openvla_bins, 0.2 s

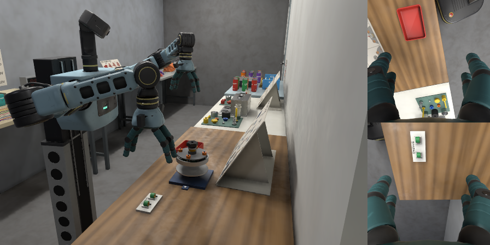R -96 86 762, 1 96 29, 95 9 -31, 112, tips 19 -66 131, 19 66 131, -19 66 131, -19 -66 131. L 5 -164 1291, -3 97 26, -83 -16 53, 112, tips 19 66 131, 19 -66 131, -19 -66 131, -19 66 131. Base. Camera 517, 0 -96 -30

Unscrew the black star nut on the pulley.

128 128 128 128 128 128 255 128 128 128 128 128 128 128 128 128 128 128 128 128 127 127 131 131 128 255 128 128 128 128 128 128 128 128 128 128 128 128 128 128 128
